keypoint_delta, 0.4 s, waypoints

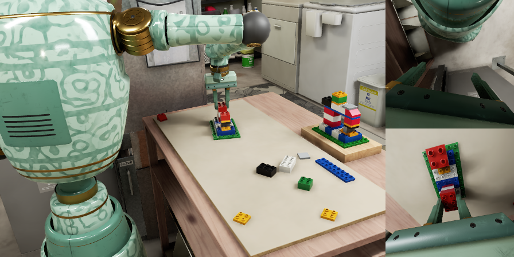R 72 476 1246, 1 100 1, -100 1 -6, 30. L -422 659 1179, 0 100 0, -100 0 7, 110. Base. Camera 1321, -3 41 91, 100 8 0

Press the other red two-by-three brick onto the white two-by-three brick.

R502501500508501500488500499 L502500502499500499499500499 B500500501
